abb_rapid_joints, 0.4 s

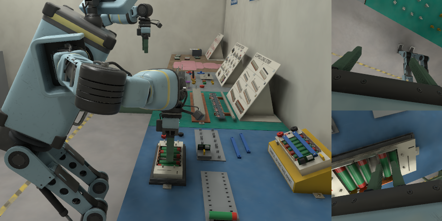R joints 125 76 -109 130 76 -94 68, 364 -395 844, -6 -27 -96, -22 -94 27, 21. L joints 34 106 16 115 114 -101 29, 365 446 1071, 0 0 -100, 0 -100 0, 110. Torso joints 376. Base. Camera 220 -1155 1257, 16 93 -32, 99 -16 2
T_ROB_R: MoveAbsJ [125.0,75.9,-109.1,130.2,76.3,-93.5,68.3], vmax, fine, tool0;
T_ROB_R: g_MoveTo 21.1;
T_ROB_L: MoveAbsJ [33.8,106.4,15.9,115.4,114.0,-100.7,29.3], vmax, fine, tool0;
T_ROB_L: g_MoveTo 110.0;
Set_torso [375.9];
Set_base [0.0,0.0,0.0];

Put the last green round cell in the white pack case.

T_ROB_R: MoveAbsJ [126.8,84.0,-104.6,120.2,79.7,-92.3,49.7], vmax, fine, tool0;
T_ROB_R: g_MoveTo 25.3;
T_ROB_L: MoveAbsJ [33.7,106.4,15.9,115.3,114.0,-100.7,29.3], vmax, fine, tool0;
Set_base [0.0,-0.2,0.0];
